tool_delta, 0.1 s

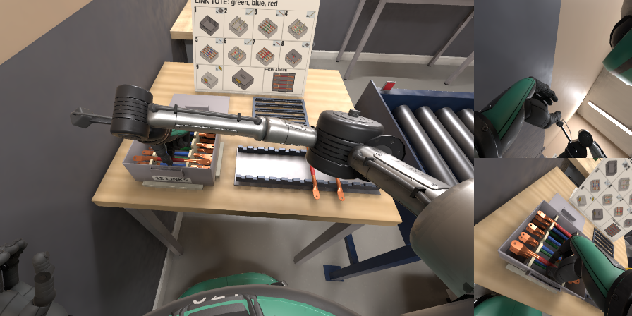R -160 410 300, -2 99 -16, 6 16 99, 0, tips 15 36 124, 16 56 126, 7 45 65, -10 41 57, -22 41 52. L -269 288 47, 33 -61 71, 89 46 -2, 21, tips 15 -29 124, 21 -64 126, 4 -65 125, -12 -65 122, -28 -67 110. Base. Head -10 49. Camera 481, 1 81 59, 100 -1 0

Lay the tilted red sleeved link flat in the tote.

R499501500510500501500t501508498i501492497m500500500r500500499l501500500 L500500500t500500500l500500500
